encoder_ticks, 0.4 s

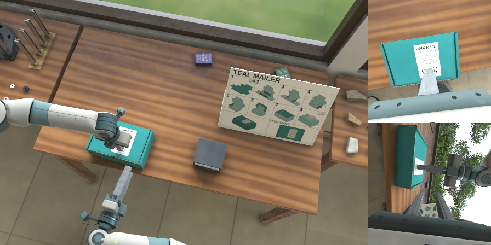R joints 59 18 -95 133 -21 -100 -7, 565 44 179, 94 25 -21, 20 5 98, 38. L joints 99 29 -113 94 97 -71 77, 641 154 99, 1 0 -100, 26 -97 0, 0. Torso joints 681. Base. Camera 442 -279 1368, 31 20 -93, 52 -85 0
2719,2251,963,3557,1804,907,1965,38,3178,2376,760,3115,3149,1243,2927,0,681,0,0,2048

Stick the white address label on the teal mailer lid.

2718,2252,961,3555,1799,911,1967,40,3167,2375,759,3109,3144,1248,2925,0,681,0,0,2048
